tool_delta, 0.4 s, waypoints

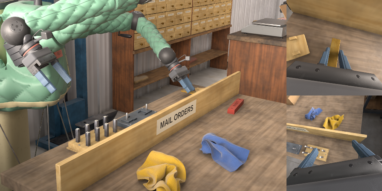R -253 369 1188, 65 74 -17, -21 -3 -98, 110. L 247 611 1909, 56 72 -41, -59 0 -81, 29. Base. Camera 653, 1 32 95, 100 -2 0

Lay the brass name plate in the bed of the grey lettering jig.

R500500500500500500500 L527620468464500537471 B500500500
